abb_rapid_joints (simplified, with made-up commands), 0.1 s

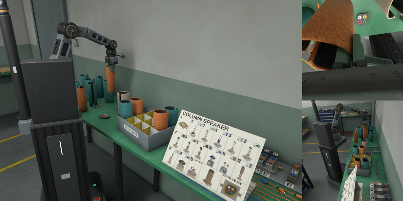R joints 61 16 98 0 66 3, 273 -388 354, 0 0 -100, -90 -43 0, 7. Torso joints 572. Base. Camera -1291 -114 707, 87 -33 -36, -35 -94 2
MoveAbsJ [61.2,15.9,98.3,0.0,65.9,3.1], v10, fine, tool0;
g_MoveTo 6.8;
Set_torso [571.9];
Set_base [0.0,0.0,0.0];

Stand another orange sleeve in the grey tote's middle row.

MoveAbsJ [65.8,12.2,98.0,0.0,69.9,11.0], v300, fine, tool0;
g_MoveTo 0.2;
